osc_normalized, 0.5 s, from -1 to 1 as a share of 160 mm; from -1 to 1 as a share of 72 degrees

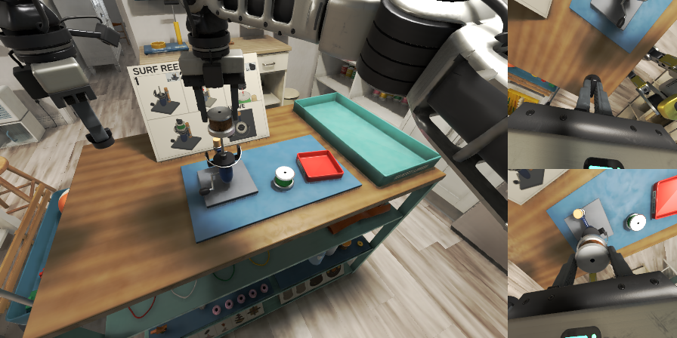R 532 15 247, 1 -1 -100, 0 -100 1, 55. L 459 228 268, 0 0 -100, -83 -56 0, 9. Base. Head -7 44. Camera 121 -9 472, 71 -9 -69, -12 -99 0

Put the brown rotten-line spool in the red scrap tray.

[0.078, -0.571, 0.038, 0.000, 0.000, 0.000, 0.18, 0.000, 0.000, 0.000, 0.000, 0.000, 0.000, 1.00, 0.000, 0.000, 0.000, 0.000, 0.000]
